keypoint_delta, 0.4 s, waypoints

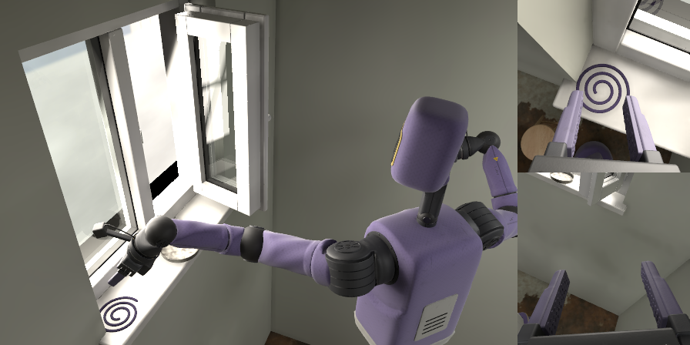R 460 607 1042, -95 30 12, 0 -36 93, 68. L -322 701 679, -66 75 7, 13 2 99, 38. Camera 2233, 0 54 84, 100 1 0

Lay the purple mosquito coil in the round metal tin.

R500500500499500500500500500 L472585498502498509498500509
